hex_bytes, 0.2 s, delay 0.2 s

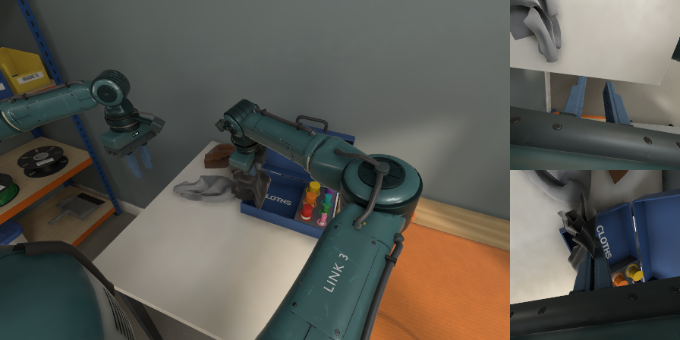R 16 441 528, 14 93 33, 43 -36 83, 2. L -269 420 493, 8 100 -3, -45 1 -89, 26. Base. Camera 605, 3 64 77, 100 -5 0

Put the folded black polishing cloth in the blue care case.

7798F88707928097D1FFF800800800800800800C3C800800800
